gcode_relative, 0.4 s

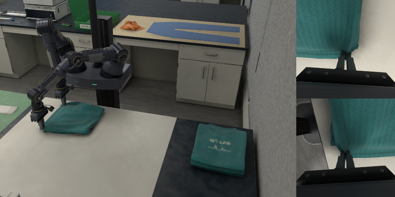R 324 -109 17, 0 1 -100, 100 1 0, 4. L 594 -110 17, 0 0 -100, 100 0 0, 5. Base. Camera 1819 888 1128, -82 -22 -53, -26 96 0

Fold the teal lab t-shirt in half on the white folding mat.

T1 G91 G1 X0.0 Y0.0 Z0.0 A0.0 B0.0 C0.0 S0.0
T2 G91 G1 X0.0 Y0.0 Z0.0 A0.0 B0.0 C0.0 S0.0
